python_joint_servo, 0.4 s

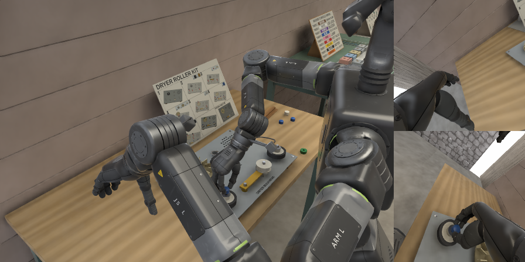R joints 88 23 -106 125 44 -56 64, 319 54 97, 1 1 -100, 58 81 1, 14, tips 16 30 124, 24 59 126, 6 59 125, -10 43 56, -22 42 51. L joints 58 73 -28 109 81 -86 14, 438 380 304, 0 0 -100, -97 25 0, 96, tips 15 12 123, 21 -106 124, 4 -106 125, -13 -107 122, -28 -104 102. Torso joints 360. Base. Camera 133 796 774, 30 -80 -52, -94 -35 -1
right.servo_j([1.534, 0.400, -1.857, 2.186, 0.764, -0.975, 1.112])
right.gripper.move(0.014)
right.move_thumb(0.016, 0.030, 0.124)
right.move_index(0.024, 0.059, 0.126)
right.move_middle(0.006, 0.059, 0.125)
right.move_ring(-0.010, 0.043, 0.056)
right.move_little(-0.022, 0.042, 0.051)
left.servo_j([1.016, 1.275, -0.494, 1.896, 1.417, -1.502, 0.247])
left.gripper.move(0.096)
left.move_thumb(0.015, 0.012, 0.123)
left.move_index(0.021, -0.106, 0.124)
left.move_middle(0.004, -0.106, 0.125)
left.move_ring(-0.013, -0.107, 0.122)
left.move_little(-0.028, -0.104, 0.102)
torso.move(0.360)
base.move(0.000, 0.000, 0.000)

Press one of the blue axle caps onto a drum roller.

right.servo_j([1.522, 0.399, -1.862, 2.179, 0.750, -0.972, 1.112])
right.gripper.move(0.000)
right.move_thumb(0.017, 0.045, 0.119)
right.move_index(0.023, 0.051, 0.123)
right.move_middle(0.006, 0.050, 0.122)
right.move_ring(-0.011, 0.043, 0.055)
